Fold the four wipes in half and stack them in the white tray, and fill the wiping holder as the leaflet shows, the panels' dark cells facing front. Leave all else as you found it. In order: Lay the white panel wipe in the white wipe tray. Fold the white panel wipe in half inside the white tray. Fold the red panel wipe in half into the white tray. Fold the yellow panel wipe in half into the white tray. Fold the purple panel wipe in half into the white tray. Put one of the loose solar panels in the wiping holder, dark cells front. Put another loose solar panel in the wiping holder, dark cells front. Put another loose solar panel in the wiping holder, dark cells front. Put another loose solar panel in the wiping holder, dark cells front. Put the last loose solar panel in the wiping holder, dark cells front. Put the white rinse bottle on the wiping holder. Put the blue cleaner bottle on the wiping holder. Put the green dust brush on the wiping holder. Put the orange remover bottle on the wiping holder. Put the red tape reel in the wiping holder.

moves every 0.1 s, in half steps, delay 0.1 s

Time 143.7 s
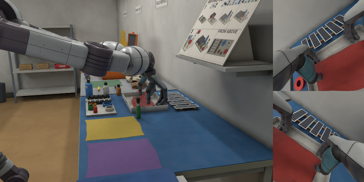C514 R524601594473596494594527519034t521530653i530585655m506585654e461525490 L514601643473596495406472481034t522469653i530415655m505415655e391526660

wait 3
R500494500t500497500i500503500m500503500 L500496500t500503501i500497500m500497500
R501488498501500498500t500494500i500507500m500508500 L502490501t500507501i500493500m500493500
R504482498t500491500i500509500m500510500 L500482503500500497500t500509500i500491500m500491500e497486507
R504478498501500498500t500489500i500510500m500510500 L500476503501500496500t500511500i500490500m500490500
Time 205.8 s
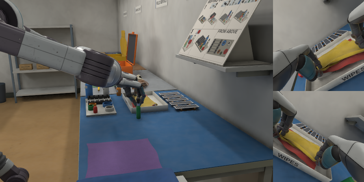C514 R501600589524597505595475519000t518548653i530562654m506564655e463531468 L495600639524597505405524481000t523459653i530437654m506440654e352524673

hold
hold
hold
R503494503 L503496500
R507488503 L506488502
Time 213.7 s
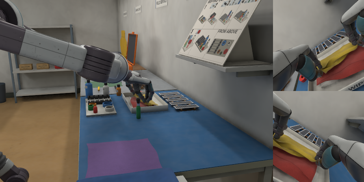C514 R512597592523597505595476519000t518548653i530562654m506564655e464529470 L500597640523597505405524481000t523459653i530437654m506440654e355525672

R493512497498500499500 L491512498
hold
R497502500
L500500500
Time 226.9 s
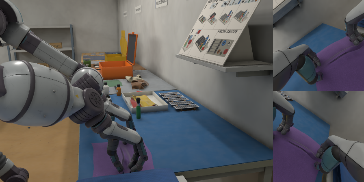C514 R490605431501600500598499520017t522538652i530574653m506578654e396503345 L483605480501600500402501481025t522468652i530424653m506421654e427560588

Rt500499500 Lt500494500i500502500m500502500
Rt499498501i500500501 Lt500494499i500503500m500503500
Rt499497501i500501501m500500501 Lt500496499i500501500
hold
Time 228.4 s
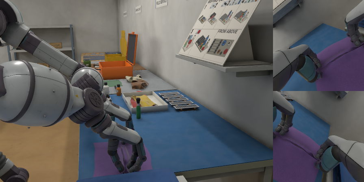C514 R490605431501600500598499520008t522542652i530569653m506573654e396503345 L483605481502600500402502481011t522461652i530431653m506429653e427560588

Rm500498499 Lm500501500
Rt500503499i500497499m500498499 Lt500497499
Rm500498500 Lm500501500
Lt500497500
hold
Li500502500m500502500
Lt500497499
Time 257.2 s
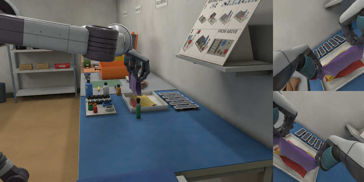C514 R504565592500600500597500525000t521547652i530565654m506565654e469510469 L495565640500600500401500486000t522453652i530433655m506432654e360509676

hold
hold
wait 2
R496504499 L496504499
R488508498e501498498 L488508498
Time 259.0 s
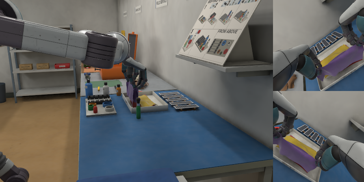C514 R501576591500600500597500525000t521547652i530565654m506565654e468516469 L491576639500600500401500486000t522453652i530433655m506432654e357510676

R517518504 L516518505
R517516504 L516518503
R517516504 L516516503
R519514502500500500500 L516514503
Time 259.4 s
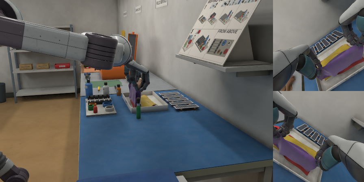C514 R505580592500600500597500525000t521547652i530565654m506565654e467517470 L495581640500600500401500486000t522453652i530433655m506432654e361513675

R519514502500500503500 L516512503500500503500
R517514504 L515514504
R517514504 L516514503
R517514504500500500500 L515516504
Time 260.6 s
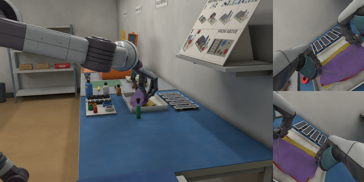C514 R516589594495600499597505525000t521547652i530565654m506565654e466520475 L504590641495600499401495486000t522453652i530433655m506432654e370519671

R519514505 L513514503
R517516504500500503500 L513516503500500503500
R516514503 L513516503
R516514503 L516514503500500503500
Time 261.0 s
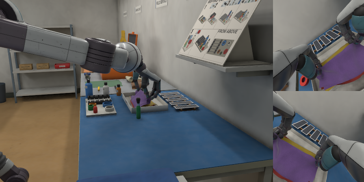C514 R520592595493600498597507525000t521547652i530565654m506565654e465521479 L507593642494600499401493486000t522452652i530433654m506432654e373521669

R516514503499500502500 L513514503
R515514504 L513512503500500503500e518500494
R513514503500500503500 L512514502
R512514502500500503500 L512512502499500502500
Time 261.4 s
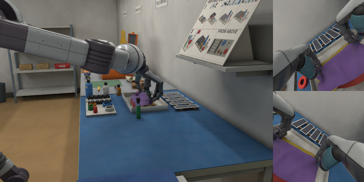C514 R523596596491600498596509525000t521547652i530565654m506565654e464523482 L510596643491600499401491486000t522452652i530433655m506432654e378522667

R512510502 L509510502499498502500
R509506502 L507506501500498503500
R504502501500500500500 L504504501
hold
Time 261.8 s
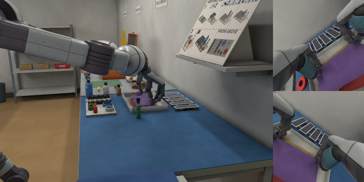C514 R525597596490600497596510525000t521547652i530565654m506565654e463523483 L512598643490599499402490485000t522452652i530433655m506432654e380523666

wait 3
R503500500
R507500498 L504500498
R510500498e502492504 L505500497
R513500497 L507500495
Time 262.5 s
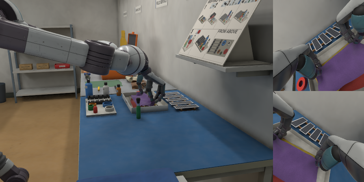C514 R526597596490600497596510525000t521547652i530565654m506565654e463523484 L512598643490599499402490485000t522452652i530433655m506432654e381523665

R515500497 L507502495
R513502497 L507502495
R513500497 L508500496
R514500496 L508500496
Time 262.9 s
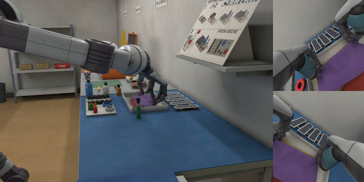C514 R528598595490599497596510525000t521547652i530565654m506565654e463522484 L514598641490599499402490485000t522452652i530433655m506432654e382524665

R511500496 L505500497
R508500499 L504500495
R506500499
hold
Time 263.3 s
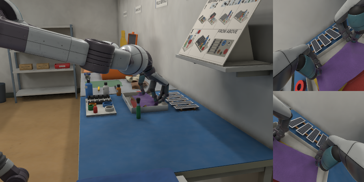C514 R531597595490599497596510525000t521547652i530565654m506565654e463522485 L515598641490599499402490485000t522452652i530433655m506432654e383524664

hold
L500500500
Rt501505499
Rt501501500i500500499m500504500 Lt500499500i500500499m500497500
Rt500492501i500510501m500512501 Lt500508501i500491500m500490501
Rt500486501i500517500m500516501 Lt500514501i500485500m500486500
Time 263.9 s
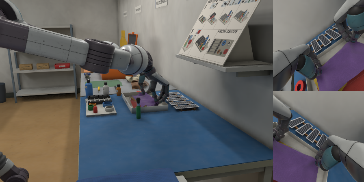C514 R531598595490600498596510525000t521547652i530566654m506567654e463522485 L515598641490599499402490485001t522453652i530433654m506430654e383524664

Rm500513501 Lt500514501i500486501
Ri500509500m500507500 Lm500494500
Lt500503500
hold
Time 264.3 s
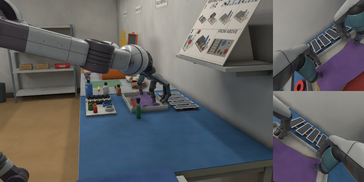C514 R531598595490600498596510525028t521534653i530582654m506582655e463522485 L515598641490599499402490485029t522467653i530418655m506418654e383524664

hold
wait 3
R500494500 L500496500
R500490500 L500490500
R500484500 L502482501
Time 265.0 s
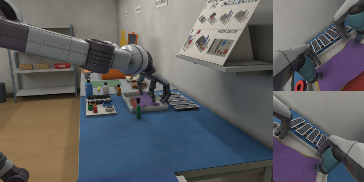C514 R531596595490600498596510525029t521533653i530583655m506583654e463522485 L515597641490599499402490485030t522467653i530417655m506417654e383524664

R500480500 L502478501498500499500
R503476500501500498500 L503476500500500497500
R500476500500500497500 L502476501
R494472498501502496500 L497470503501500496500
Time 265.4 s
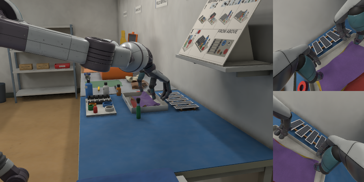C514 R531593594491600498596509525029t521533653i530583655m506583654e464521484 L515593641491600499402491485030t522467653i530417655m506417654e383523665

R487464497502502494500e511478480 L492464504501498493500
R479456494502502491500 L483456505502498491500
R471448492502504488500 L479450504502496488500
R468448492503506487500 L478448505501496486500
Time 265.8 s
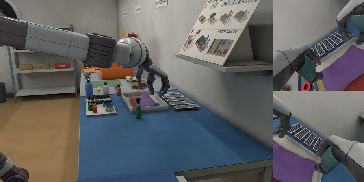C514 R528584594497600499597503523030t521533653i530583655m506583654e466517479 L513584642497600500401497484030t522467653i530417655m506417654e379520667

R471448492503504487500 L479448504501496486500e462476521
R477458494500504490500 L483458505502496488500e472478516
R484472495501502493500 L487470503501496493500
R491486498 L494486501
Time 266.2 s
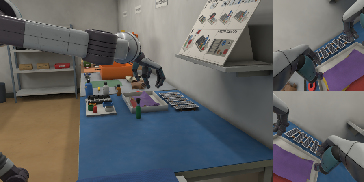C514 R523574592506600501598494520030t521533653i530583655m506583654e468513473 L510574643506600501402506481030t522467653i530417655m506417654e371516672

L499496502500500500500
hold
R502500501
hold
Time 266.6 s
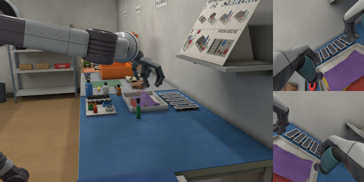C514 R522573592507600501598493520030t521533653i530583655m506583654e468513472 L509573643507600501402507480030t522467653i530417655m506417654e369515672

hold
R497500500 L497502500 B500502498
R496500502 L494502501 B500503497
R495500503 L493500502500498500500 B501504496
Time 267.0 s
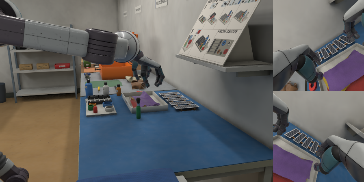C514 R522573592507600501598493520030t521533653i530583655m506583654e468513472 L509573642507600501402507481030t522467653i530417655m506417654e369515672

R495500503500498500500 L490500502 B501505495
R493500502 L489500501500498500500 B501507494
R493502502500496500500 L487500503500496500500 B501508493
R489500504 L485500503500496500500 B502509492
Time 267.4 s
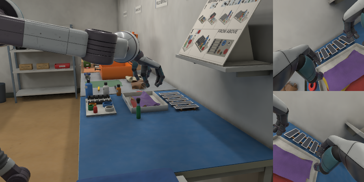C514 R522573592507600501598493520030t521533653i530583655m506583654e467513472 L509573642507600501402507480030t522467653i530417655m506417654e370514675

R489500504500496500500e501494498 L482502503500496500500 B502510491
R488500506500496500500e501492498 L482502503500496500500 B502511490
R489500504500496500500 L481500505500496500500 B502512489
R486502504500496500500 L477500502500496500500 B502513488
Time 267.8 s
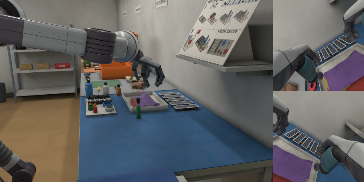C514 R522573592507600501598493520030t521533653i530583655m506583654e466512473 L509574643507600501402507480030t522467653i530417655m506417654e372513680

R485500506500496500500 L477500502500496500500 B502513487
R484500507500494500500 L476500504499494502500 B502514487
R485500506499494502500 L475500503499494502500 B502515486
R485502506499494502500 L473500504500494500500 B503516486
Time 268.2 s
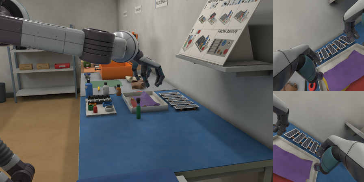C514 R522573591507600501598493519030t521533653i530583655m506583654e465512473 L509573642507600501402507480030t522467653i530417655m506417654e375512686

R484500507500494500500 L473502504502494501500 B503516485
R482500506500494500500 L472502503502494501500 B503516485
R483500505500494500500 L472500503500494500500 B503516484
R483500505502494501500 L471498505500494500500 B503517484
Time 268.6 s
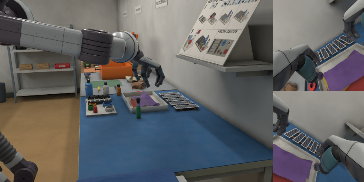C514 R522573591507600501598493519030t521533653i530583655m506583654e463513473 L510573642507600502402508480030t522467653i530417655m506417654e378510692

R482500506502494501500 L470500502499494502500 B503517484
R481500508500494500500 L471502505499494502500 B503517484
R481500508500494500500e503494497 L472500506500494500500 B503517484
R482502506500494500500 L472500503500494500500 B503517484
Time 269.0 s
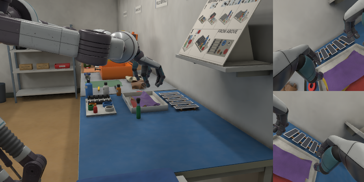C514 R523573591507600502598493519030t521533653i530583655m506583654e462513473 L510573642507600501402507480030t522467653i530417655m506417654e383508699

R482500506500494500500 L470500502500494500500 B502517485
R482498506500494500500 L471500505502494501500 B502517485
R481498508500494500500 L472500503 B503517485
R484500507500494500500 L473500504499494502500 B503516485
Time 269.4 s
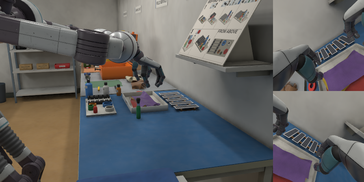C514 R522573590508600501598492519030t521533653i530583655m506583654e460513473 L510573641507600502402507481030t522467653i530417655m506417654e388506705

R487502507499494502500 L476500504499494502500 B503515486
R486502504 L477500502500494500500 B502514486
R483498505500496500500 L476498501500496500500 B502514487
R483500505500494500500 L475500503500496500500 B502513488
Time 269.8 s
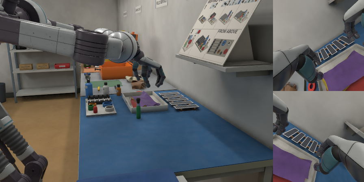C514 R523573590507600501598493518030t521533653i530583655m506583654e459513474 L510574641507600501402507481030t522467653i530417655m506417654e392504711

R486498504500494500500 L479500504500496500500 B502512489
R489500504 L482502503500496500500 B502511489
R492500504502498501500 L485500503502496501500 B502511490
R492500504502496501500e500494497 L486500501 B502510491
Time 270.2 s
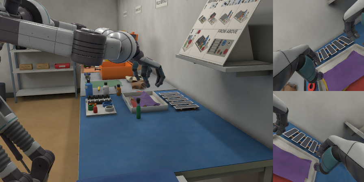C514 R523573590507600501598493518030t521533653i530583655m506583654e457514474 L510573641507600502402507481030t522467653i530417655m506417654e397503715

R492500504500496500500 L486500501500498500500 B501508493
R490500502 L486500501500496500500 B501507494
R492502501500498500500 L487500500 B501506494
R496500499 L493498499 B501505495
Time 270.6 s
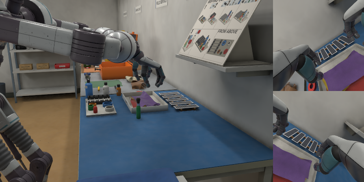C514 R522573590507600501598493518030t521533653i530583655m506583654e457513474 L510574641507600502402507481030t522467653i530417655m506417654e399502717

R498500499 L496500499 B501504497
R497500500 L497500500 B500502498
R499500502
R499500502500498500500 L497498500
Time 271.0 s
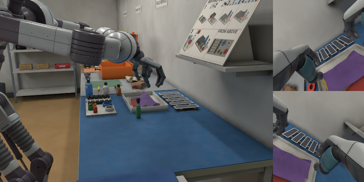C514 R523573590507600501598493518030t521533653i530583655m506583654e456513474 L511574641507600502402507482030t522467653i530417655m506417654e400501718

L498498499500498500500
R501500498
hold
R500500500
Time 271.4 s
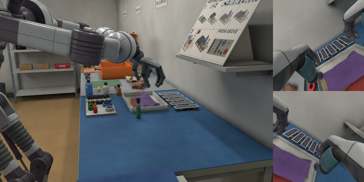C514 R523573590507600501598493519030t521533653i530583655m506583654e456513474 L510573641507600502402507481030t522467653i530417655m506417654e400501718

hold
hold
hold
hold
R500498500503504503500t500501500i500499500m500499500 L506502502500504500500t500502500i500498500m500498500
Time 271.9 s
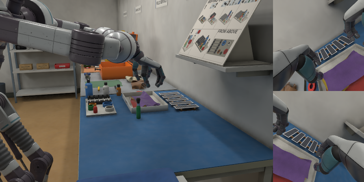C514 R523573590507600501598493519030t521533653i530583655m506583654e456513474 L510573641507600502402507481030t522467653i530417655m506417654e400501718

R497496500506510505500 L512502504500510500500t500505500i500494500m500495500
R496492502511516509500 L517504508500516500500t500508500i500491500m500492500
R493492502514518511500 L522506510500522500500t500510500i500490500m500490500
R494492501514520514500 L524506512502524501500t500511500i500490500m500490500
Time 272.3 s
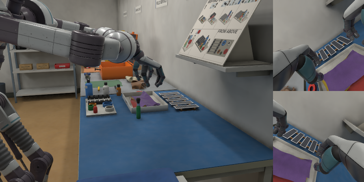C514 R522572590504600506599495512028t521534653i530582655m506582654e456515474 L512574641507600501401507488040t522472653i530412655m506412654e400501718

R494492501516522515500 L524506512503522500500
R494490501514522514500 L525506510501522498500t500504500
R494492501516522513500e497510497 L524508512500524500500
R494490501516522513500 L524506512500524500500
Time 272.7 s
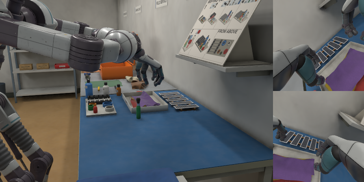C514 R520570591495598518600507495028t521534653i530582655m506582654e455519473 L518576644507600502400507507060t521482653i530402655m506402654e400501718

R493490499514522514500 L525506510500522500500
R493492499514520514500 L525506510500522500500
R494492501516520513500 L525506510500522500500
R493492502516520513500 L524506512500522500500
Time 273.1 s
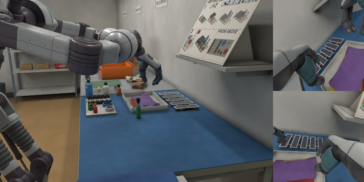C514 R519568591490595529597516482028t521534653i530582655m506582654e454521473 L523577646507600501403506522060t521482653i530402655m506402654e402502717

R493492502514522514500 L524506509500524500500
R493492499514522514500 L525506510500524500500
R492494501516520513500 L524508512502522501500
R493492499516520513500e494512495 L524508512502522501500
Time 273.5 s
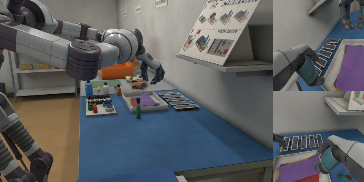C514 R517566592486590542591528470028t521534653i530582655m506582654e453525472 L528578648506600501408506539060t521482653i530402655m506402654e404503716

R492492501514522514500 L524506509500522500500
R492492501514522514500 L525506510501522498500
R492494501514520514500 L525508510503524500500
R493492499516520513500 L524508509502522501500
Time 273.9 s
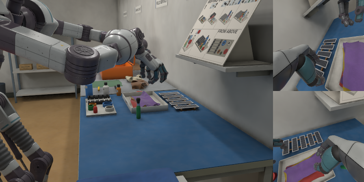C514 R515564592486582555581542459028t521534653i530582655m506582654e450530471 L534580650506600501417505555060t521482653i530402655m506402654e409507713

R493496499516520513500 L522508510500520500500
R492500501516522513500 L521512509500520500500
R492498501514522514500 L521512509502520501500
R490500502514520514500 L519514508502520501500e525510485
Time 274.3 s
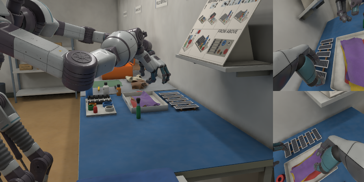C514 R513563593488574566569554452028t521534653i530582655m506582654e448535471 L538582652506600501427504568060t521482653i530402655m506402654e414511710

R492500501516520513500 L521514509502518501500e525510485
R492500501516522513500e487522494 L521514509502518501500
R492500501514522514500 L521514506501518498500
R490498502516520513500 L521512509501518498500
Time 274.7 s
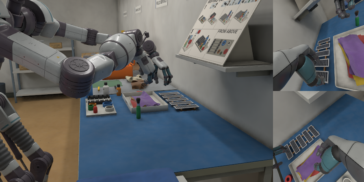C514 R512562593493565576556566449028t521534653i530582655m506582654e445540470 L543585654505600501437503577060t521482653i530402655m506402654e420513706

R487504503517520514500 L518518509502518501500
R490498502516520513500 L522514508502518501500
R492498501514520514500 L522512508502518501500
R490500502514522514500 L519514508502520501500
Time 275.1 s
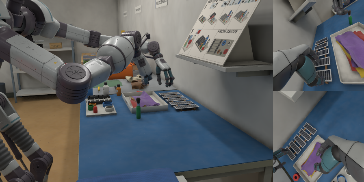C514 R510562594498556583543575450028t521534653i530582655m506582654e443545470 L546588656506600501447502584060t521482653i530402655m506402654e424517703

R490502502516522513500 L518514509503520500500
R489500504516520513500 L519514508503518500500
R489498501517520514500e484526497 L522514508502518501500
R487500503517522514500e484524497 L522514508502518501500
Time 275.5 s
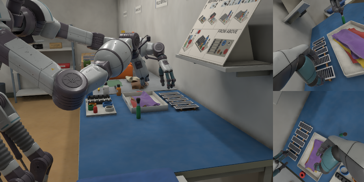C514 R508562595507547588527584453028t521534653i530582655m506582654e439552470 L550591658505600501459501591060t521482653i530402655m506402654e431520696

R490502502514522514500e482528501 L519514508503518500500
R490498502514520514500 L521512509503518500500
R489500504516520513500 L519512508502518501500
R492500504512516510500 L516512505502514501500
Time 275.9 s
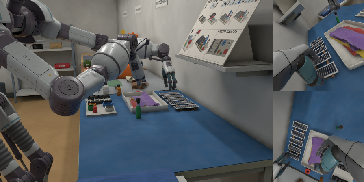C514 R506561595516538591511591460028t521534653i530582655m506582654e435557470 L555593659505600501472501596060t521482653i530402655m506402654e439523689

R493500502509512508500 L513508506503510500500
L507504503503506500500
L502502501
hold
